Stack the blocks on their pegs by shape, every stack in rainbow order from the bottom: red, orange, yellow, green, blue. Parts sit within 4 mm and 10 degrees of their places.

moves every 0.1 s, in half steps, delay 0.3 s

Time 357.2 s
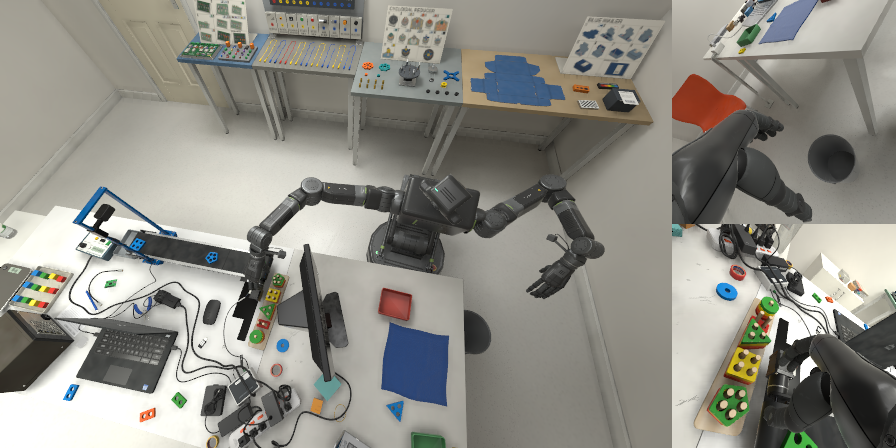C562 R411758330500600500452500412056t515511624i523582625m506583625r490540566l479539559e464725414 L699771322500600499568500573096t515512623i521394624m504394625r487393622l472396602e723734413

R472492556500518500500
R481498540500510500500
R490498520502506501500
hold
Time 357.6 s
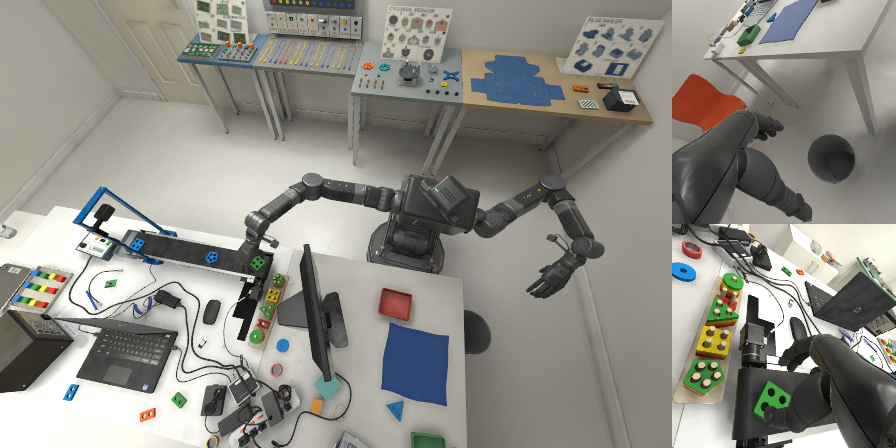C562 R403755344500600500436500423056t515511624i523582625m506583625r490540566l479539559e465729421 L699771322500600499568500573096t515512623i521394624m504394625r487393622l472396602e723734413

hold
hold
hold
hold
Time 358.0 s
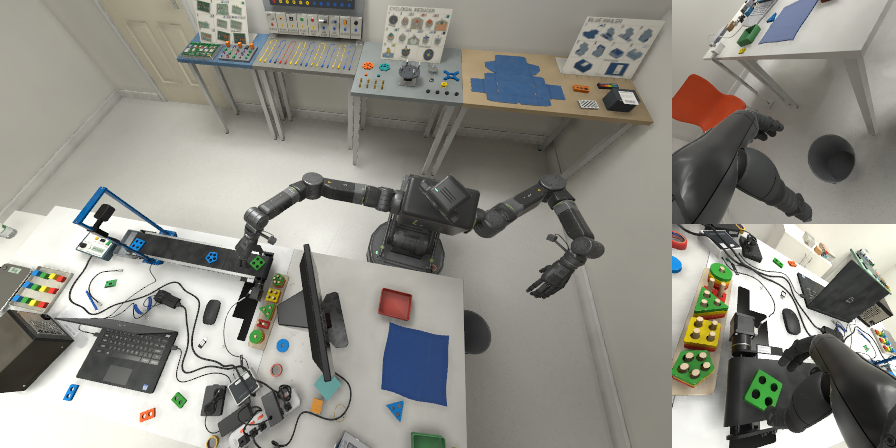C562 R402755346500600500434500425056t515511624i523582625m506583625r490540566l479539559e465729422 L699771322500600499568500573096t515512623i521394624m504394625r487393622l472396602e723734413

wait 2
R501514498t500495500i500505500m500504500
R500530500498500499500
R499538502498502499500
R502538501t500499500i500501500
R503530499
